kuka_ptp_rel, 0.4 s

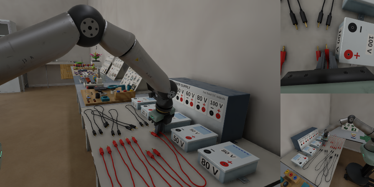R joints 10 57 10 73 15 45 71, 710 23 21, 14 32 -94, 99 4 16, 11. Torso joints 502. Base. Camera 236 -508 375, 55 80 -25, 83 -56 3

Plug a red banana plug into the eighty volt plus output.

PTP_REL {A1 -5.79, A2 -1.36, A3 -0.78, A4 1.00, A5 0.46, A6 -1.45, A7 5.02}
GRIP(0.0)
